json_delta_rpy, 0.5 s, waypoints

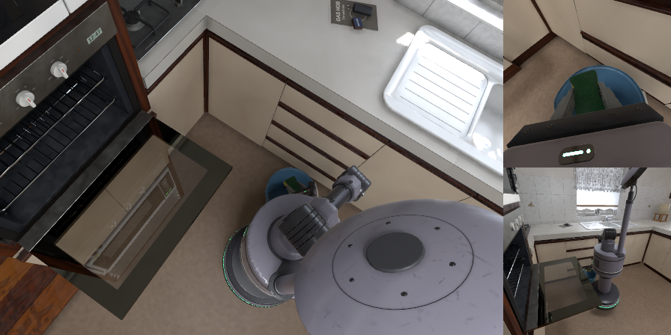R 89 -375 366, 54 -39 -74, -59 -81 0, 51. Camera 163 286 1939, 9 -37 -93, -84 -53 13

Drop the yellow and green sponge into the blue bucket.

{"arm": {"position": {"x": 0.1, "y": -0.1, "z": -4.6}, "grip": 0.45}}
